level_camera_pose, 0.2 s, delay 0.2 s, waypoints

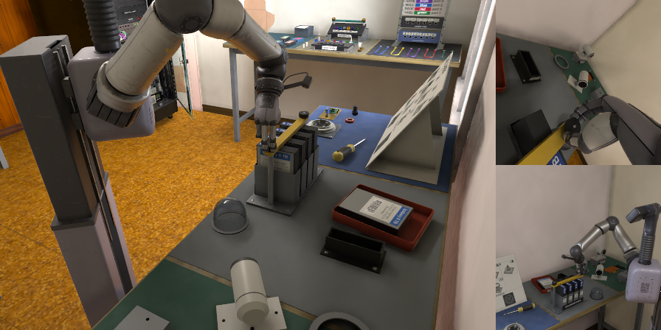R 40 376 748, -1 100 0, -22 0 -98, 20, tips 13 23 104, 20 55 105, 5 55 105, -9 36 47. Base. Camera 554, -2 50 87, 100 3 0
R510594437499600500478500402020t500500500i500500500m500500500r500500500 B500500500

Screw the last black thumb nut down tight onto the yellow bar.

R510594437500600500469500405006t504519494i498489497m500490496
